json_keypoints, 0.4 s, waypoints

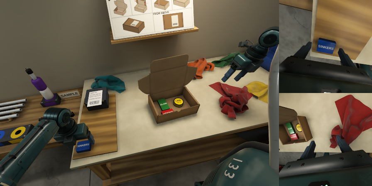R 486 -291 179, 13 21 -97, 6 -98 -21, 70. L 396 454 48, 1 0 -100, -4 -100 0, 90. Base. Camera 83 212 600, 71 -9 -70, -20 -98 -7
{"right": {"points": [470.6, -316.7, 294.8, 483.3, -246.9, 188.0, 488.8, -335.0, 169.2]}, "left": {"points": [394.4, 454.3, 168.1, 393.9, 399.2, 48.3, 398.4, 508.7, 48.0]}, "base": [0.0, 0.0, 0.000]}

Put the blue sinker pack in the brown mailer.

{"right": {"points": [470.5, -316.7, 294.8, 483.3, -246.8, 188.0, 488.8, -335.0, 169.2]}, "left": {"points": [394.8, 454.0, 150.4, 394.9, 416.4, 30.4, 398.0, 491.0, 30.3]}}
